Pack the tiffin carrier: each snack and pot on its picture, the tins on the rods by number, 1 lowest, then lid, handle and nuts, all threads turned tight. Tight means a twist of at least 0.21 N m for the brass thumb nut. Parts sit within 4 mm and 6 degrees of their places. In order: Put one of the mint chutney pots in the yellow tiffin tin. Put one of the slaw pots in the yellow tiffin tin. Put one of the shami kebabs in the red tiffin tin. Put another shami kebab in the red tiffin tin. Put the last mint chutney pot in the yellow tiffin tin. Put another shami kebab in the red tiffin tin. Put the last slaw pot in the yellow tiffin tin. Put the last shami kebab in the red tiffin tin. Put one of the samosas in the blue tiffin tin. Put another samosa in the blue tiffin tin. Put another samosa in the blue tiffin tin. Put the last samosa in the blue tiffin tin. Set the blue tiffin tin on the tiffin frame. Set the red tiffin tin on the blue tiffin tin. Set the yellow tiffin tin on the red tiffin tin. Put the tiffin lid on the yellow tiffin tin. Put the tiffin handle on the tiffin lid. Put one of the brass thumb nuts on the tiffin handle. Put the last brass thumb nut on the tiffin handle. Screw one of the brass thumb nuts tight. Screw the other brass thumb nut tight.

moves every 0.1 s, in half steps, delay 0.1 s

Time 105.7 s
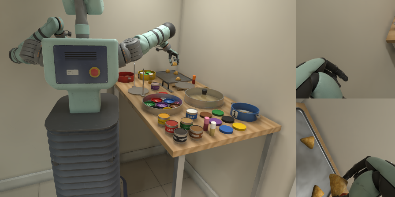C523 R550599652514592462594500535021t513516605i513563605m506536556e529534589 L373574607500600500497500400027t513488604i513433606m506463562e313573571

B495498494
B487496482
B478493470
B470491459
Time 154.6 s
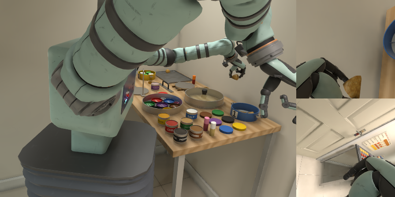C523 R568551351492598480593500463028t512511605i512567605m506536562e512489306 L619586538502591541400500505022t512486605i512438606m506463557e524561528

L494516472500468500500
L494520468500464500500
L494520468500464500500
L494520468500464500500
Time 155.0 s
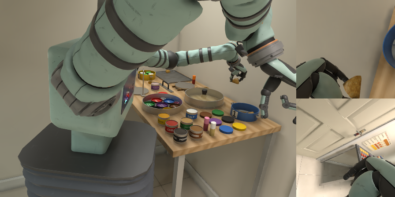C523 R568551351492598480593500463028t512511605i512567605m506536562e512489306 L618590533493591540402500482022t512486605i512438606m506463557e527564525

L494520468500462500500
L494520468500462500500
L492522467500462500500
L494522465500462500500
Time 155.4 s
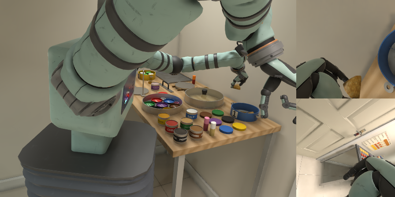C523 R569551351492598480593500463028t512511605i512567605m506536562e512489306 L617596526482591536411500455022t512486605i512438606m506463557e533569518

L494522468502462501500
L493520470502462501500
L494520468500464500500
L493520470500464500500
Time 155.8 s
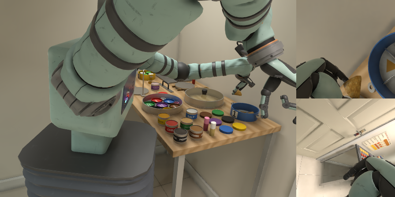C523 R569551351492598480593500463028t512511605i512567605m506536562e512489306 L616602519472591530428500431022t512486605i512438606m506463557e540574508

L493520470500462500500
L493522470500464500500
L494522472500468500500
L494520480500476500500
